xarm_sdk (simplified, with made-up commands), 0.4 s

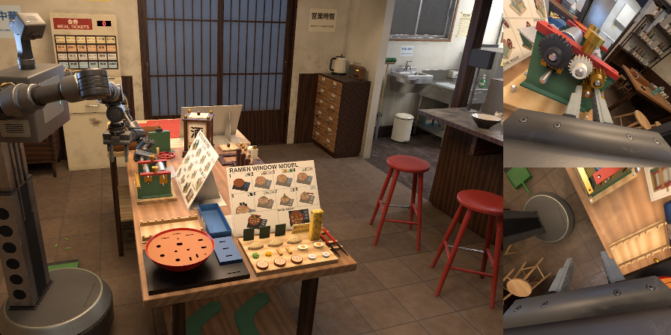R 430 -120 282, -1 1 -100, 100 0 -1, 49. L 464 224 102, 17 -96 -24, -90 -25 35, 20. Base. Camera 885 -1792 941, 7 92 -38, 100 -5 4
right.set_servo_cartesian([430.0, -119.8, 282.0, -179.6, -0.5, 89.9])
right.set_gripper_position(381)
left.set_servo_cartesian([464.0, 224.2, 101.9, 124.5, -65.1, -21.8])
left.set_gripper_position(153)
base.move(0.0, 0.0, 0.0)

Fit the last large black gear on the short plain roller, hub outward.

right.set_servo_cartesian([430.0, -120.1, 281.9, -179.6, -0.5, 89.9])
left.set_servo_cartesian([463.5, 228.6, 103.1, 124.6, -65.0, -21.9])
left.set_gripper_position(269)
